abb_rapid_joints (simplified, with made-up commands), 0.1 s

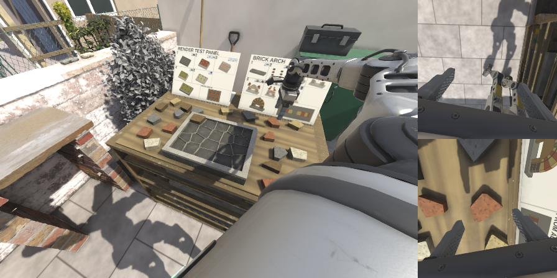R joints 88 82 -107 56 -80 74 112, 348 -663 90, 0 0 -100, 65 -76 1, 85. L joints 149 79 -119 107 -71 115 -131, 330 400 359, 0 0 -100, 33 -94 0, 110. Torso joints 445. Base. Head -37 47. Camera 104 -48 498, 54 -41 -73, -60 -80 0
T_ROB_R: MoveAbsJ [88.4,82.2,-106.9,55.8,-79.6,74.3,112.0], v10, fine, tool0;
T_ROB_R: g_MoveTo 84.9;
T_ROB_L: MoveAbsJ [149.3,78.7,-118.7,106.9,-70.5,115.2,-131.2], v10, fine, tool0;
T_ROB_L: g_MoveTo 110.0;
Set_torso [445.3];
Set_base [0.0,0.0,0.0];
Set_head [-37.1,47.0];

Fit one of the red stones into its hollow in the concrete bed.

T_ROB_R: MoveAbsJ [87.5,81.8,-107.1,55.3,-78.9,73.4,111.6], v40, fine, tool0;
T_ROB_L: MoveAbsJ [149.3,78.6,-118.8,106.8,-70.5,115.2,-131.2], v10, fine, tool0;
Set_base [-0.3,0.1,0.0];
